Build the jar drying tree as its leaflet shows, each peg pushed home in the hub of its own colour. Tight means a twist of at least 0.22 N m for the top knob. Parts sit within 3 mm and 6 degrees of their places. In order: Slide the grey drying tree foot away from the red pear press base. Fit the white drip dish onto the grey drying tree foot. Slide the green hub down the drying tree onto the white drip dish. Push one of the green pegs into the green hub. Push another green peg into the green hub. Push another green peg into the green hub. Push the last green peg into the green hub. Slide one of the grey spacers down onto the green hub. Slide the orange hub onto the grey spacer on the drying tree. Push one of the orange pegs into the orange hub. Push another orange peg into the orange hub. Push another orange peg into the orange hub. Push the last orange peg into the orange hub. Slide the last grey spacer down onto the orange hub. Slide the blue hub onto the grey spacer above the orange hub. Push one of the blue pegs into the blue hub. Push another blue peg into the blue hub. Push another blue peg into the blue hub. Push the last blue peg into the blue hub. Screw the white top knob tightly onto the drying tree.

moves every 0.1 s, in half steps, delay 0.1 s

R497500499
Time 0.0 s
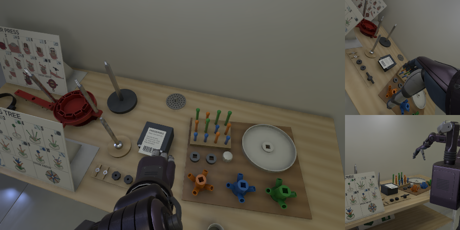C556 R485601274500600500499500600080t513490603i518589604m503590605r489590602l476588586e503565186

R501498502
R510496508504502502500
R526490517510508508500e516530500
R547488526518512515500e526554501
R570490533522518522500e533574504
R585496538524522525500e534588510
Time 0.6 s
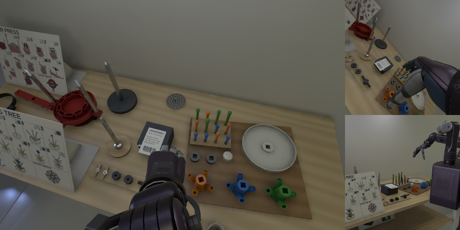C556 R490600277494600507504493600080t513490603i518589604m503590605r489590602l476588586e506571186

R595510544524524530500e531602521
R601530550525526534500e526616536
R598552556521528539500e516622546
R583574563514526540500e506618561
R564596569509524539500e491612575
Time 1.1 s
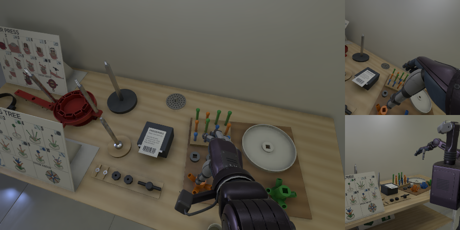C556 R514604289470591530529478593080t513490603i518589604m503590605r489590602l476588586e512597193

R537608578503520537500e477602579
R509612578500516535500e469588581
R484608576497512530500e461576581
R469596569494506525500e457560574
R460578558493504520500e462542566
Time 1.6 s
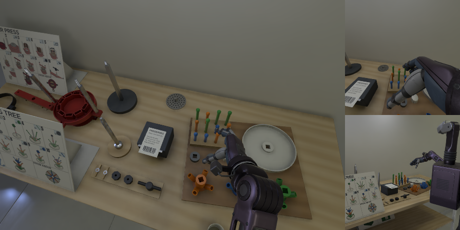C556 R521630308448576538549490587080t513490603i518589604m503590605r489590602l476588586e506622213

R462560546493502516500
R471538529496500509500
R483516515
hold
hold
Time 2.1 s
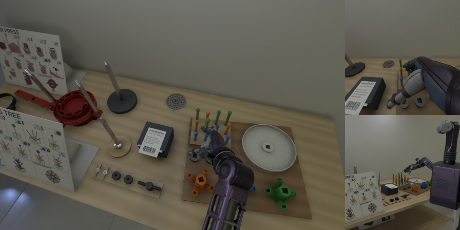C556 R513644319439571535550500587080t513490603i518589604m503590605r489590602l476588586e499629224

R498498497
hold
hold
Rr500499500
Ri501500500m501500500r500483501l501493503
Ri502500500r501456489l503469505
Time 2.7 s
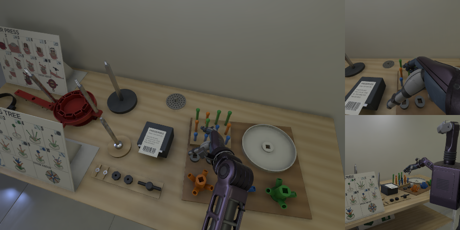C556 R513644319439571536550500587080t513490603i518589604m503590605r489589602l476588586e499629224

Rm502500500r502447464l506449489
Rr502463455l505453465
Rr501486465l504476460
Rl501496474
Rr500500496l500500493
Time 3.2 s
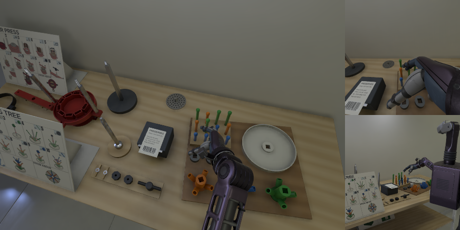C556 R513644318439571536550500587080t513490603i520589604m505590605r491534558l482532555e499629224

Rr500500498l500500498 B501500501
B505498508
Rl500500499 B513495522
R498502504498500501500l500500499 B522492538
B530489551
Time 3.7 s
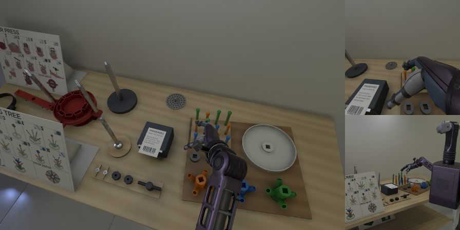C556 R508643326438571533546499589080t513489603i520589604m505590605r491533556l482532551e499629229

B538487562
B542486569
B544486572
B543486571
B540487566
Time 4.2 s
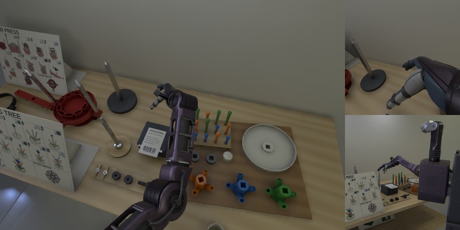C556 R473644371431571517524500597080t513489603i520589604m505590605r491533555l482532550e488628271

B534489557
B527491546
R501494492 B518493532
B509496516
hold
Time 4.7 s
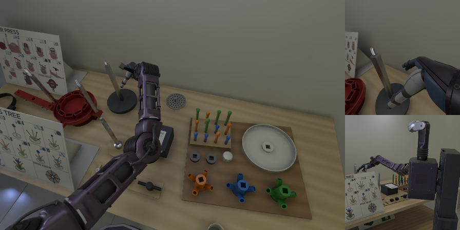C556 R441644397430571504507501600080t513489603i520589604m505590605r491533555l482532550e471628304

hold
hold
hold
hold
hold
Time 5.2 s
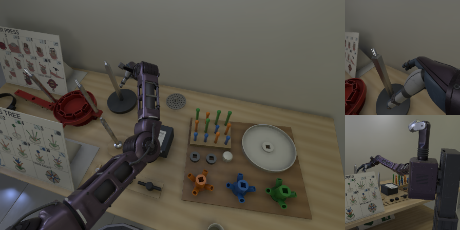C556 R441644396429571504507500600080t513489603i520589604m505590605r491533555l482532550e471628305

hold
R498518498t500508501i500490501m500492500
R496540500500498500500t500512501i500485501m500488500
R492566503t500513501i500486501m500488500
R492580503500498500500t500512500i500489500m500488500
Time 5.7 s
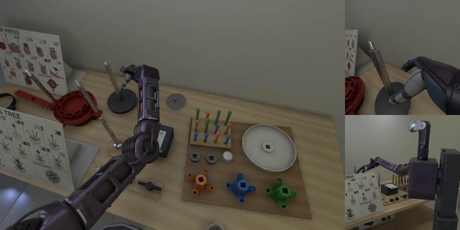C556 R441649397429571504506500600068t513498605i520577605m505581605r491533555l482532550e470630305

R490586503502498500500t500512500i500496500m500488500
R492582501t500506500i500497500m500495500
R494566500500498498500t500505500i500496500m500495500
R494544500t500505500i500497500
R496520498t501518497i500491499m500491498r500501498l501501498
